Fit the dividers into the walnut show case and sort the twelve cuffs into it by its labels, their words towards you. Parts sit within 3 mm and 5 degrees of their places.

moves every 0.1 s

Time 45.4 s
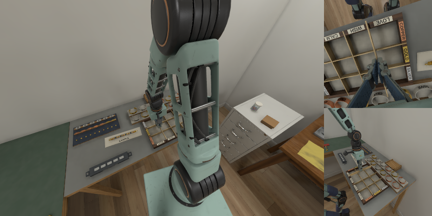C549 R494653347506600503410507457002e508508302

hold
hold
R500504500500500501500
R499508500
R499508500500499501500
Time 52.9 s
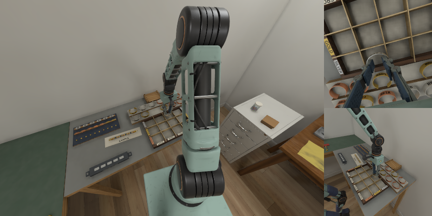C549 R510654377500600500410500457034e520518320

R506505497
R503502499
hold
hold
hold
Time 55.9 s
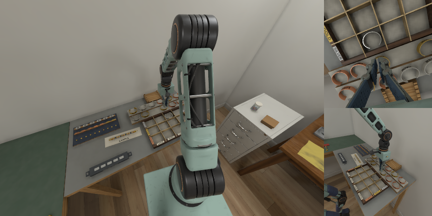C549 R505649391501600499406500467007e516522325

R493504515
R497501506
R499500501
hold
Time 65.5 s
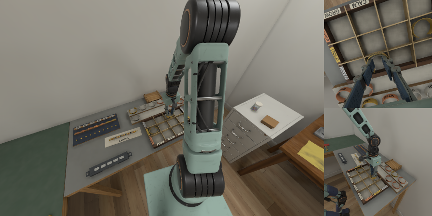C549 R516652371500600501409500459033e522514315

R548502494
R543504495
R531507497
R518508498
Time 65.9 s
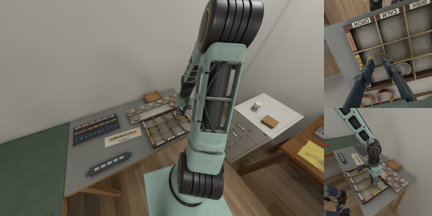C549 R534654369500600500409499459033e531515315

R508506499
R503503499
hold
hold
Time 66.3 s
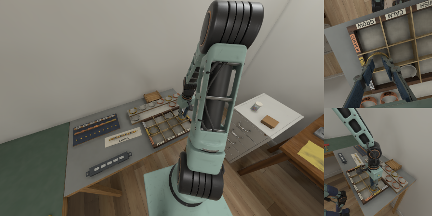C549 R536656369500600500409500459033e532515316

R500506501500499499500
R501512502
R500514502
R500512501
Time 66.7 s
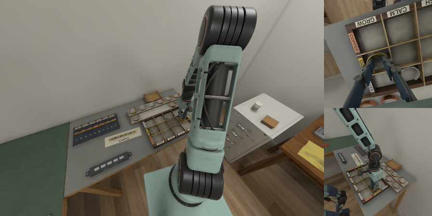C549 R537660369501600499409501458033e532518319

R500509500
R500506500
R500503500
R500501500
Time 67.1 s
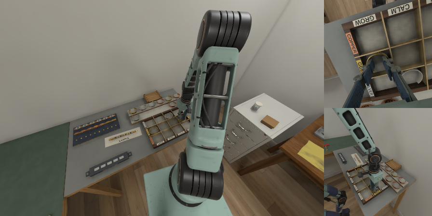C549 R537663369501600500409501458033e532519321

hold
hold
R500500500500500500490
R500500500500500500490
R500500500500500500490
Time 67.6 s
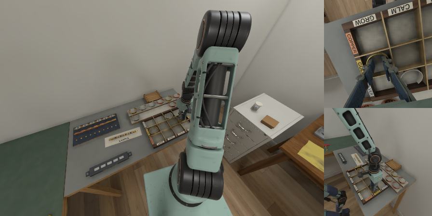C549 R537663369501600500409501458025e532519321

R500500500500500500482
hold
hold
hold
hold
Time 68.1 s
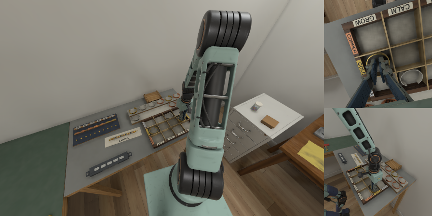C549 R537663369501600500409501458008e532519321

R500495500
R499486501
R497477505500501500500
R493471513500503500500
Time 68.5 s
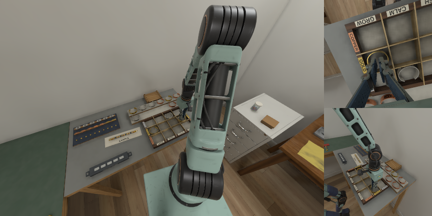C549 R536657370501600500409501459008e531517318

R489473523500505500500
R484481534500507500500
R481490540500507500500
R480497543500507500500
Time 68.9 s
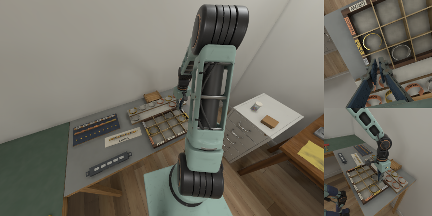C549 R530648384501600500406501467008e527518320

R481500541501506501500
R483501537
R486502529501501500500
R490504521
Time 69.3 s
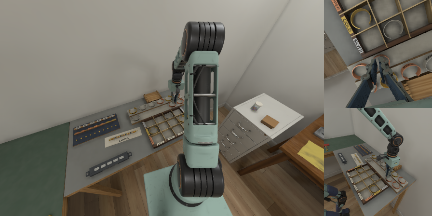C549 R522648400500600500404500472008e524526329

R495504512
R498501505
hold
R500500500
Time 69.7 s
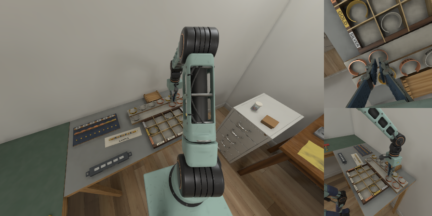C549 R521649403500600500404501473008e523528331

hold
hold
hold
R499508500
R499516500499501500500
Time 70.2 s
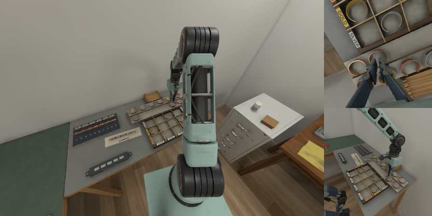C549 R521650403500600501404501472008e523529332

R500519500
R500516500500501500500
R500512499
R500509500500500500528
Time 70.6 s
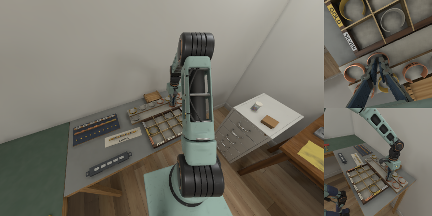C549 R521658403500600500403500474008e523532335

hold
hold
hold
hold
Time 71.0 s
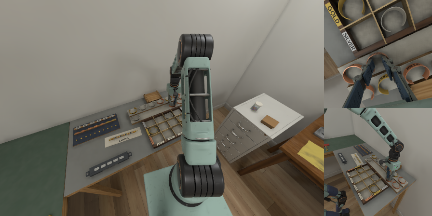C549 R521659403500600500404500474034e523533335

hold
hold
hold
R500490498
R500481493
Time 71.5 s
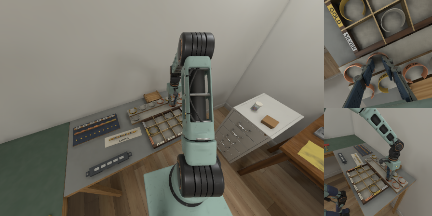C549 R521656402500600500404500474034e523532334

R502481478500499500500
R504487462500497500500
R506494454500495500500
R506498450499495500500
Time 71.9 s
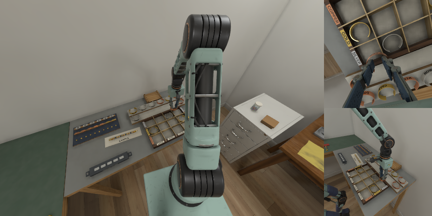C549 R523651386500600500405501469034e524521324

R506500449499495500500
R506501449499494500500
R505501449499494500500
R505502449499495500500
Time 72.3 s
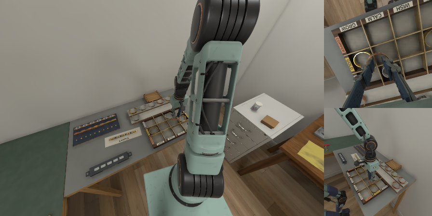C549 R525652363501600500408501461034e525512312

R505503453499496500500
R505504458498497500500
R504506470498498500500
R502508482
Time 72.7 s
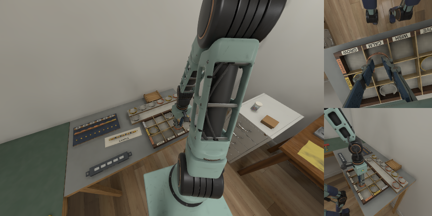C549 R526654347501600499410500457034e526508304

R501506492
hold
R500500500
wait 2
R500507500
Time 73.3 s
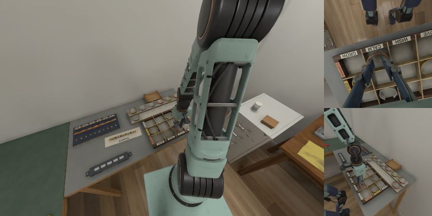C549 R527655346501600499410500457034e526508305

R500513500
R500514501
R500512500
R500510500
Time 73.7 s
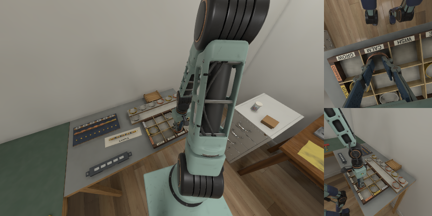C549 R527661346501600498410500457034e527511310

R500507500501500499500
R500504500
R500501499500500500500
R500500500
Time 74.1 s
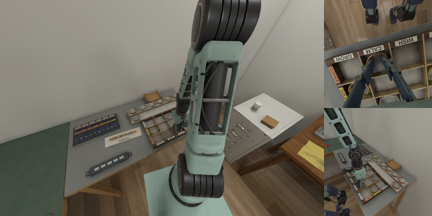C549 R527663346501600499410501457034e526512312

hold
hold
hold
R500500500500500500490
